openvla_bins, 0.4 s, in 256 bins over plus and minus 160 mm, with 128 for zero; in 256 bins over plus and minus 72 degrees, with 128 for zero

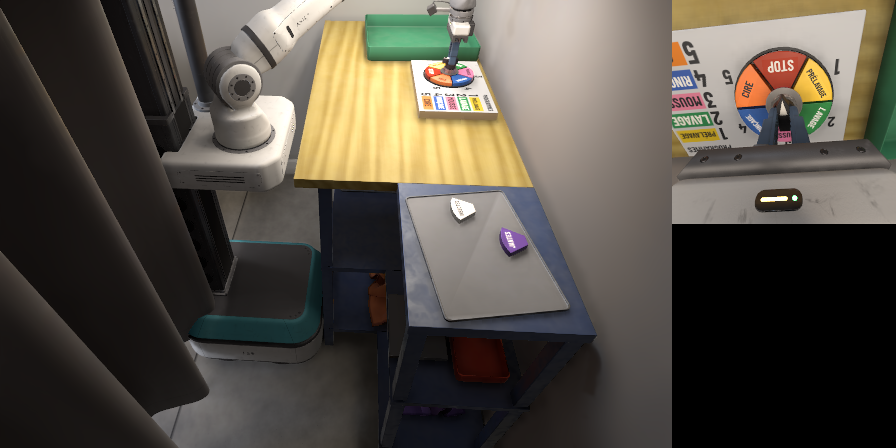R 368 -525 1306, 0 70 72, 6 -72 70, 15. Base. Camera 1517, 0 -70 -72

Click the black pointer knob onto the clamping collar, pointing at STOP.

128 128 128 128 128 128 115 128 128 128
